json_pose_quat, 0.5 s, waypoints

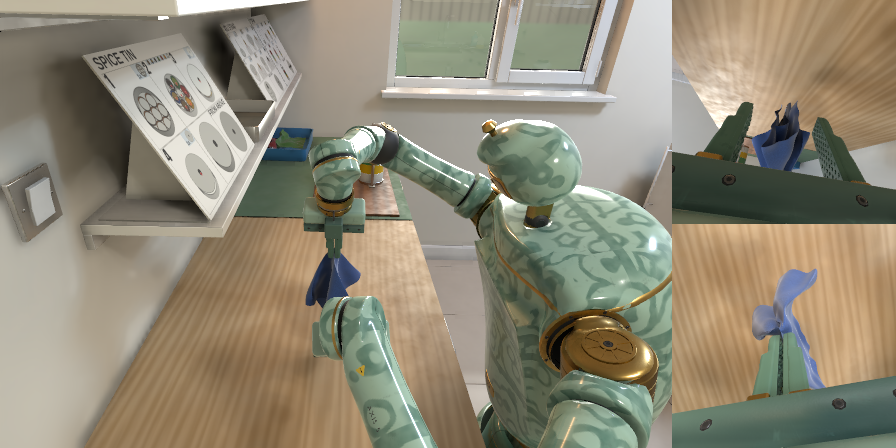R 503 -71 227, 0 -26 -97, -100 0 0, 2. L 470 116 156, 1 -65 -76, 100 6 -3, 60. Base. Camera 480 656 676, 3 -88 -47, -100 -4 2
{"right": {"position": [0.503, -0.071, 0.227], "rotation": [0.093, 0.702, -0.700, 0.091], "gripper": 0.002}, "left": {"position": [0.470, 0.116, 0.156], "rotation": [0.240, 0.638, 0.688, -0.248], "gripper": 0.060}, "base": [0.000, 0.000, 0.000]}

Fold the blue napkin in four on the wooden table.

{"left": {"position": [0.470, 0.110, 0.156], "rotation": [0.255, 0.659, 0.659, -0.256]}}
